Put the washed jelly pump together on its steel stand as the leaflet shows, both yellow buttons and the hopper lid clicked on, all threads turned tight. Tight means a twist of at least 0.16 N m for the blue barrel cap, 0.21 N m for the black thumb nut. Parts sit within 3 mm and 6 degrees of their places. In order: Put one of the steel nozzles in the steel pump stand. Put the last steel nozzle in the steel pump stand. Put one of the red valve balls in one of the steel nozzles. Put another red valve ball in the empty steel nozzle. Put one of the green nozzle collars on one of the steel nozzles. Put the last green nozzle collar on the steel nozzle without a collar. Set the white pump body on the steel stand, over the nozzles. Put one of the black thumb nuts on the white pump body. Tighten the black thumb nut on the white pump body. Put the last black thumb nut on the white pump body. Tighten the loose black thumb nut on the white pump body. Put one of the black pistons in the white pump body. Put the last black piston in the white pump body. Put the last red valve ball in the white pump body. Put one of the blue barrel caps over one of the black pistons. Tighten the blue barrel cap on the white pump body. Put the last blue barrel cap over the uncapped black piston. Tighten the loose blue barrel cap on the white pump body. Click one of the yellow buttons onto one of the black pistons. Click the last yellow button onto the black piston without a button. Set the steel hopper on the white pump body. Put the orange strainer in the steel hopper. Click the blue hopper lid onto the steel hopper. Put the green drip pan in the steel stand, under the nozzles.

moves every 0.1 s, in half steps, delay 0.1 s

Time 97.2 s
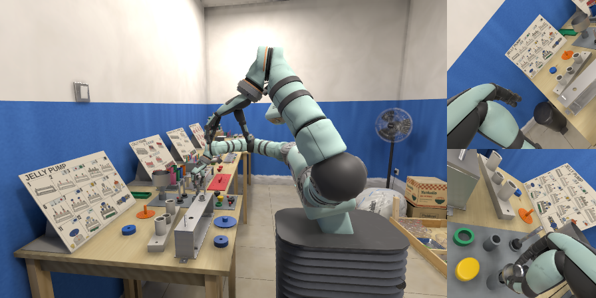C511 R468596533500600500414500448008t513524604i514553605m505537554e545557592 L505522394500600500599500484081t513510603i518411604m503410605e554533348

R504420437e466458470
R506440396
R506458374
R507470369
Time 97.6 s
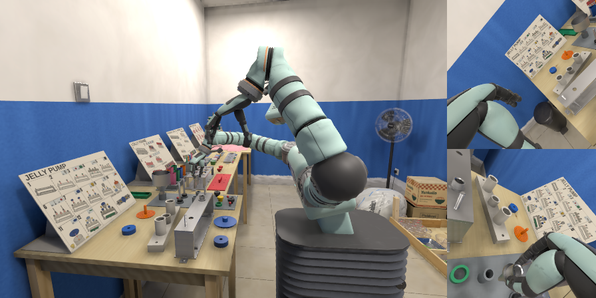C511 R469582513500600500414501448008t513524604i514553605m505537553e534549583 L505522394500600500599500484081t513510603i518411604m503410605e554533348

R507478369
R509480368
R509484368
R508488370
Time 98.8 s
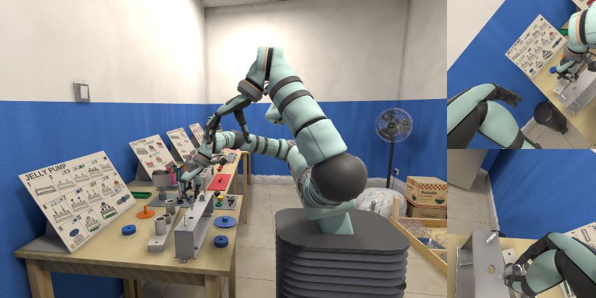C511 R473579434501600501414501448009t514524604i514553605m505538553e516541517 L505522393500600500599500484081t513510603i518411604m503410605e554533348

R501514487
R502502499
hold
hold
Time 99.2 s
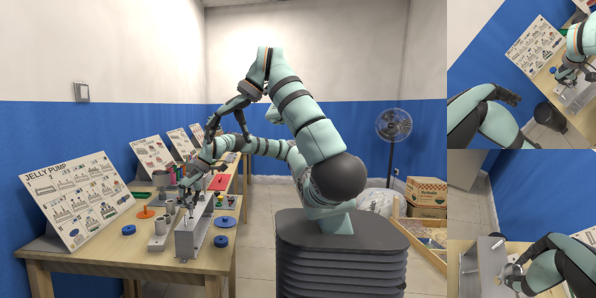C511 R473581432500600500414500448009t514524604i514553605m505538553e516543515 L505522394500600500599500484081t513510603i518411604m503410605e554533348

hold
hold
Rt500509497
R503498505
hold
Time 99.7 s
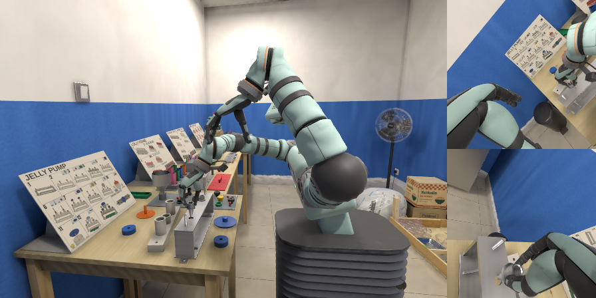C511 R473581432500600500414500448009t514524604i514553605m505538553e516543515 L505522393500600500599500484081t513510603i518411604m503410605e554533348

hold
hold
R499496503
R498498501
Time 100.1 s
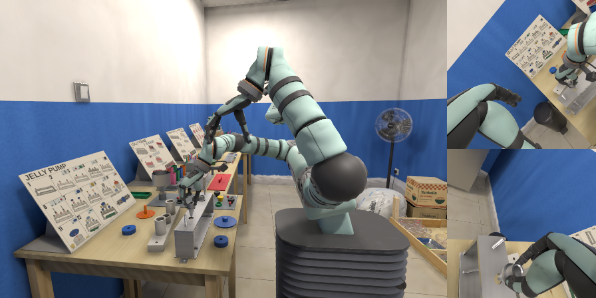C511 R473582432500600500414500448009t514524604i514553605m505538553e516543516 L505522393500600500599500484081t513510603i518411604m503410605e554533348

R498504501
R501512502
R504524502499500503500
R507532503498500504500
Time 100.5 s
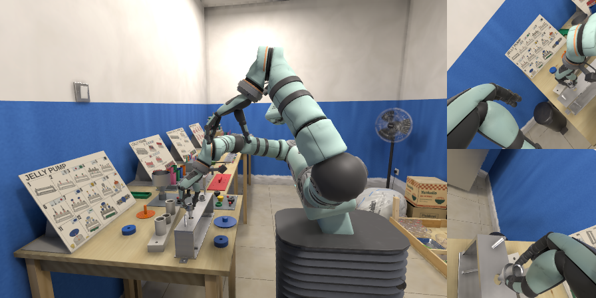C511 R472584432500600500414500448009t514524604i514553605m505538553e516545516 L505522393500600500599500484081t513510603i518411604m503410605e554533348

R507528503498500504500
R504520502
R504510502
hold
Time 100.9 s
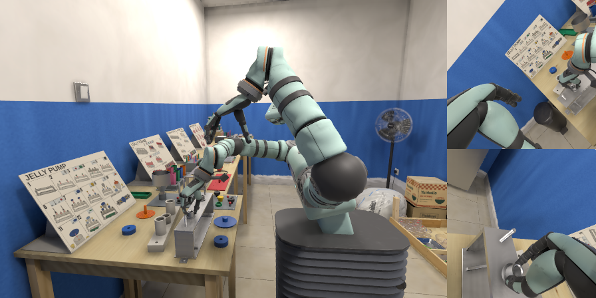C511 R473590432498600499414498448009t514524604i514552605m505538553e515548517 L505522393500600500599500484081t513510603i518411604m503410605e554533348

hold
Rt501507498i500493498
Rt500502500i500498500
Rt500499500i500501500
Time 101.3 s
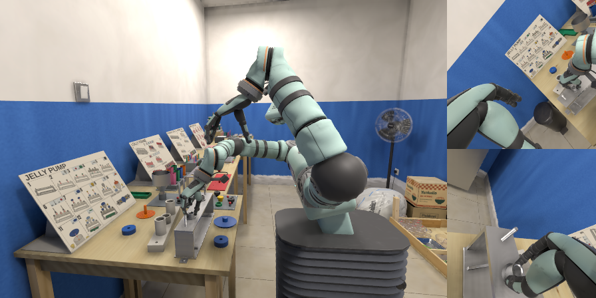C511 R473591432498600499414498448009t514524604i513553605m505538553e515548517 L505522393500600500599500484081t513510603i518411604m503410605e554533348

Rt500499500i501501500
R501498502t500498500i500502500
Rt500498500i500502500
Rt500497500i500503500
hold
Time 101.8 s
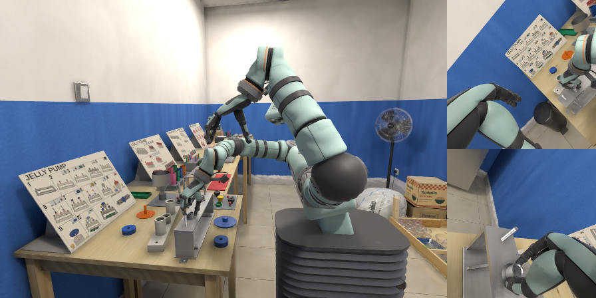C511 R473591432498600499414498448014t513521604i514557605m505538553e515548517 L505522393500600500599500484081t513510603i518411604m503410605e554533348

Ri500503500m500499504
Rm500498506
Rt499499500i499502500m500498506
Rm500500505
Rm500500504
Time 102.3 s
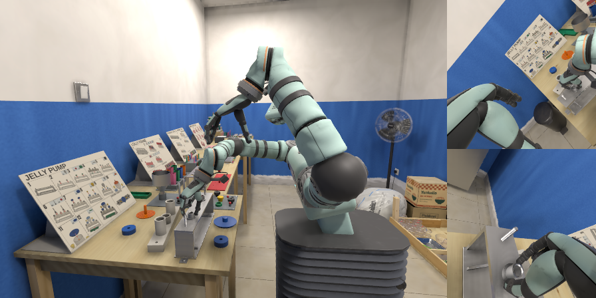C511 R473591432498600499414498448016t513519604i513559605m505536559e515548517 L505522393500600500599500484081t513510603i518411604m503410605e554533348

Ri500501500
hold
R504492502
R503472505
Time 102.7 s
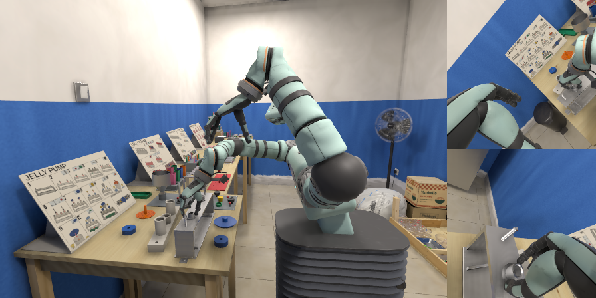C511 R473590432498600499414498448017t513519604i513560605m506536562e515548517 L505522393500600500599500484081t513510603i518411604m503410605e554533348

R507452514500498500500t500502500i500498500
R520452552500492500500i500499500e498472556
R532462589500486500500t500506499i500495499m500500499
R540478612500484500500t500502500i500497500m500500501
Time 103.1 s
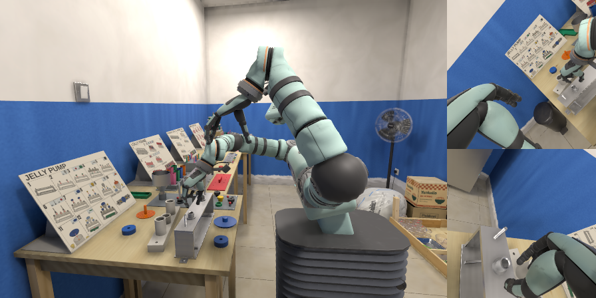C511 R476582442497600499417497444013t513521604i513558605m506536562e515542529 L505522393500600500599500484081t513510603i518411604m503410605e554533348

R542492623502482499500t500502500i500497500m500501500
R543502625502480496500t500499501i500501501m500500501
R545508624502480496500t500501500i500499500
R544512622502482496500t501506499i501494499m500500499
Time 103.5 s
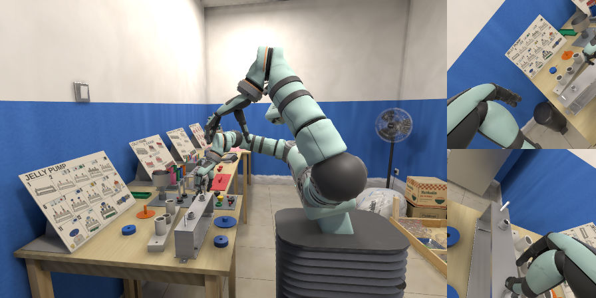C511 R485582469497600499426497433011t513523604i513557605m506536562e520545558 L505522394500600500599500484081t513510603i518411604m503410605e554533348

R545514624502482496500t500499500i500499500m499500500
R544516622502482496500t500498500
R543518620502482496500m500500501
R542522619502482496500
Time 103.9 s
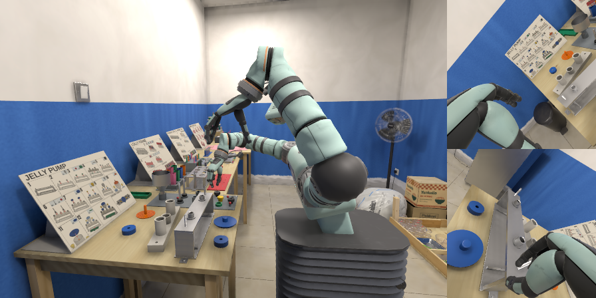C511 R494586495499600499436498423011t513523604i513555605m505536562e535550583 L505522394500600500599500484081t513510603i518411604m503410605e554533348

R539526615501482497500
R539534611501482497500
R538542606503484498500
R534552595503486498500
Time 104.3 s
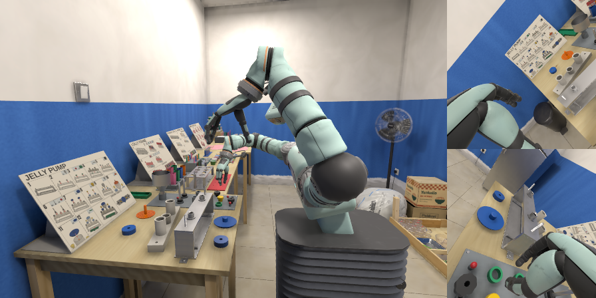C511 R501592516499600499445499416011t513522604i513556605m505536562e551553596 L505522394500600500599500484081t513510603i518411604m503410605e554533348

R530560578501488497500
R520560552501492497500
R509550525
R503528508
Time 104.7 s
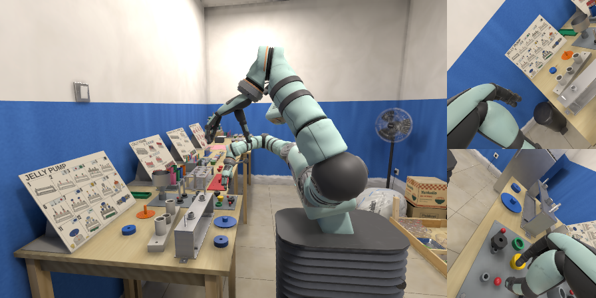C511 R506606531500600499452500413011t513522604i513556605m505536562e567556604 L506522394500600500599500484081t513510603i518411604m503410605e554533348

R503508501
hold
hold
hold
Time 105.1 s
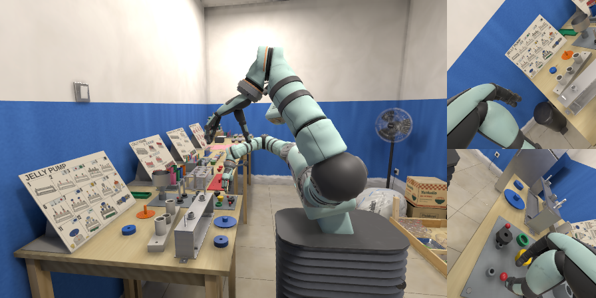C511 R506607531501600500451500413011t513522604i513556605m505536562e567556604 L505522394500600500599500484081t513510603i518411604m503410605e554533348

hold
hold
R500498500
hold
R502496499
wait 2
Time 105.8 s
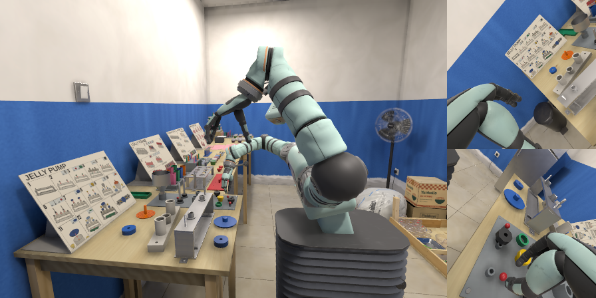C511 R506607531501600500451500413011t513522604i513556605m505536562e567557604 L505522394500600500599500484081t513510603i518411604m503410605e554533348

R504514499
R506530501501498502500t500502500i500497500
R506532501i500498499
R503528501t500506499i500494498m500500498
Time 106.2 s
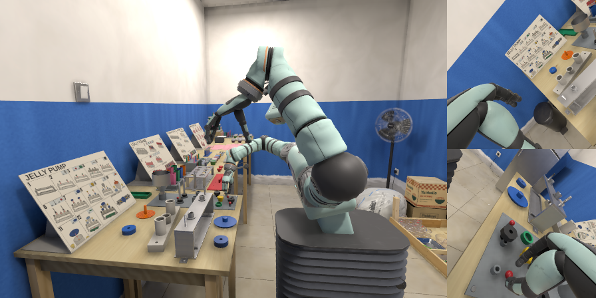C511 R507613531500600500452500412009t513523604i513554605m505536562e567559604 L505522394500600500599500484081t513510603i518411604m503410605e554533348

R502516499t500500501i499500500m500501500
Rt500502500i500498500m500500499
Rt501504499i501496499m500500498
Rt501505499i501494499m500500497
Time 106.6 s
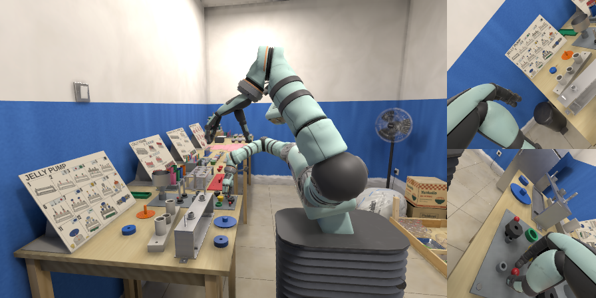C511 R507615531500600500452500412005t513526604i513551604m505537561e567560604 L506522394500600500599500484081t513510603i518411604m503410605e554533348

hold
Rt500504499m500500497
R503498501t500505499i500496499
R501496502m500500497
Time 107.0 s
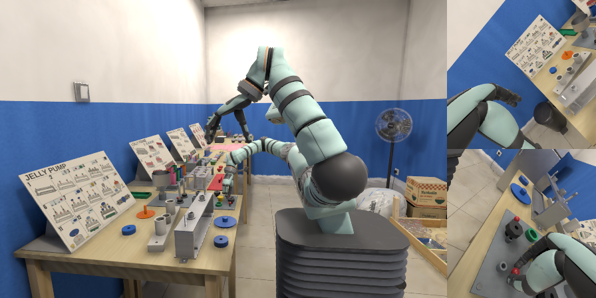C511 R507615531500600500452500412003t513527604i513549605m506537557e567560604 L505522394500600500599500484081t513510603i518411604m503410605e554533348

hold
R502494499t500504499m500500498
Rt500502500i500498500
R503496501m500500501
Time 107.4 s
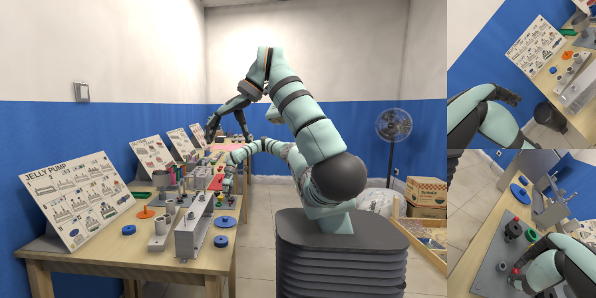C511 R507614531500600500452500412003t513527604i513550605m506537555e567560604 L505522394500600500599500484081t513510603i518411604m503410605e554533348

Ri500497499
Rt501504499i501496499
R502494499
R499476496498502501500
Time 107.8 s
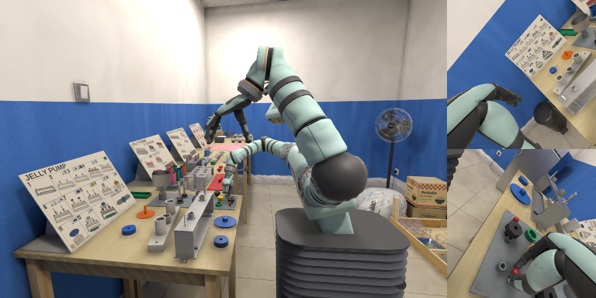C511 R507614531500600500452500412003t513527604i514550605m506537556e567560604 L505522394500600500599500484081t513510603i518411604m503410605e554533348

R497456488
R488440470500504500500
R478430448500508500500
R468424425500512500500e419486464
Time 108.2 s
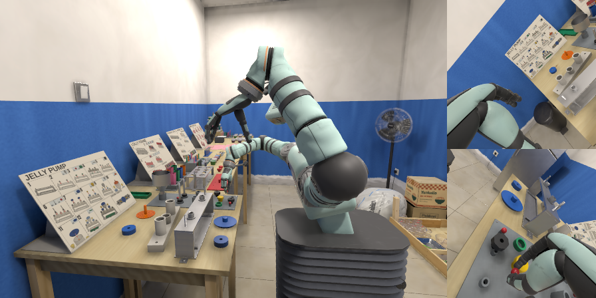C511 R504603524500600500449500414003t513528604i514550605m506537556e561557601 L506522394500600500599500484081t513510603i518411604m503410605e554533348

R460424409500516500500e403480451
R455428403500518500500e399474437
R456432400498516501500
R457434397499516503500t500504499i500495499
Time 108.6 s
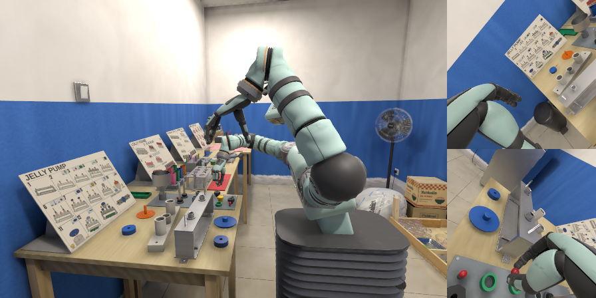C511 R494587504501600500439501421001t513529604i514548605m506537556e540551588 L505522394500600500599500484081t513510603i518411604m503410605e554533348

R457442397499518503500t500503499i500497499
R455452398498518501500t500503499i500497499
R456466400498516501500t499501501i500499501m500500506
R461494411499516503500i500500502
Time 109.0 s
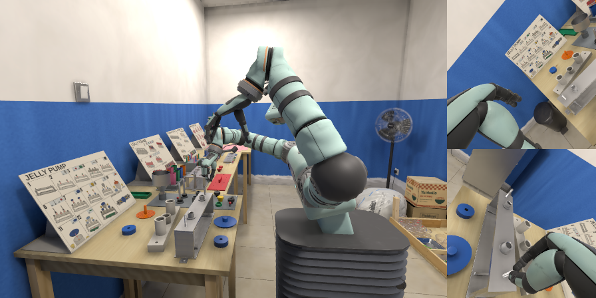C511 R484577481501600501429501429000t513532603i514544604m506537558e524543567 L505522393500600500599500484081t513510603i518411604m503410605e554533348

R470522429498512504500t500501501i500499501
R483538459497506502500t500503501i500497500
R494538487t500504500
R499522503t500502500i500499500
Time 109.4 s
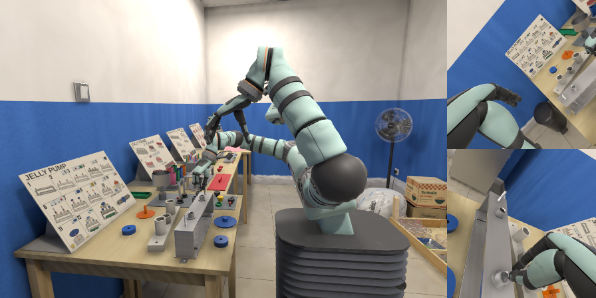C511 R479583470501600500425501433000t513533605i514544606m506537562e519545557 L505522393500600500599500484081t513510603i518411604m503410605e554533348

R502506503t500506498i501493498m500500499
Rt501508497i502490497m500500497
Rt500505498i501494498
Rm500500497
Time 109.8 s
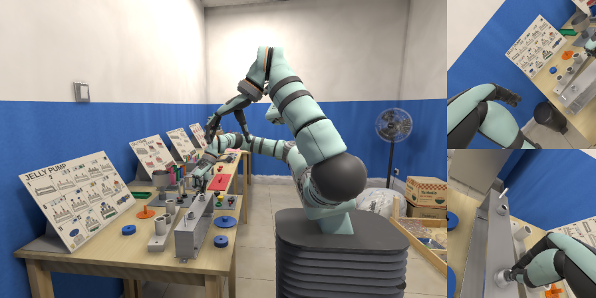C511 R479585470500600500425500433000t512534604i514542605m506537560e519547557 L505522393500600500599500484081t513510603i518411604m503410605e554533348

R502494503m500500498
R502476506500504500500t500501499i500499499m500500499
R500456514500510500500t500494500i499507501m500500502
R496452534500528500500t500489500i499513500m500500504
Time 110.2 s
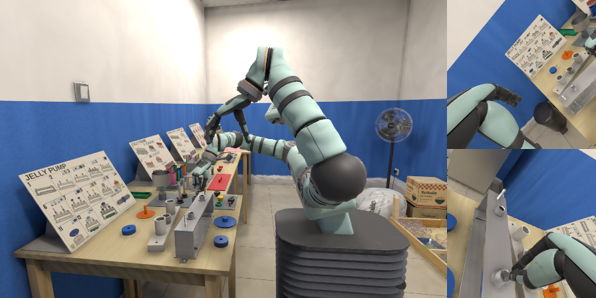C511 R479581472500600500423500436000t512533604i514544605m506537559e520543557 L505522393500600500599500484081t513510603i518411604m503410605e554533348

R491460556500546500500t500489500i499513500
R489478567500554500500
R487496571500558500500
R487516571503558501500
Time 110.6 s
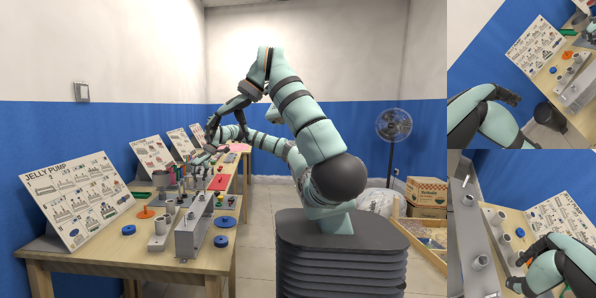C511 R476576483500600499406500465011t512523604i513556605m506537562e523537562 L505522393500600500599500484081t513510603i518411604m503410605e554533348

R487534568503558501500
R491560559500550500500
R491584549500540500500
R494596535503528501500
